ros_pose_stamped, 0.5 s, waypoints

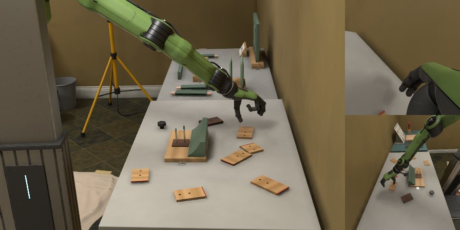R 150 -781 66, 6 -20 -98, 28 -94 21, 66, tips 15 7 124, 24 88 126, 6 88 125, -10 40 66. Base. Camera -1583 -554 771, 93 4 -37, 2 -100 -5
pose: {position: {x: 0.1501, y: -0.7814, z: 0.0658}, orientation: {x: 0.984, y: 0.146, z: 0.017, w: 0.104}}
gripper: {position: 0.0662}
thumb: {thumb_x: 0.0150, thumb_y: 0.0066, thumb_z: 0.1243}
index: {index_x: 0.0239, index_y: 0.0879, index_z: 0.1257}
middle: {middle_x: 0.0061, middle_y: 0.0876, middle_z: 0.1253}
ring: {ring_x: -0.0100, ring_y: 0.0402, ring_z: 0.0657}
base: {forward: 0.0000, left: 0.0000, turn_left: 0.000}

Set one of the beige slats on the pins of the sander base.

pose: {position: {x: 0.0063, y: -0.7579, z: 0.0752}, orientation: {x: 0.977, y: 0.211, z: -0.001, w: -0.001}}
gripper: {position: 0.0666}
thumb: {thumb_x: 0.0151, thumb_y: 0.0058, thumb_z: 0.1243}
index: {index_x: 0.0239, index_y: 0.0878, index_z: 0.1257}
middle: {middle_x: 0.0061, middle_y: 0.0878, middle_z: 0.1253}
ring: {ring_x: -0.0100, ring_y: 0.0402, ring_z: 0.0656}
base: {forward: 0.0001, left: 0.0000, turn_left: 0.001}
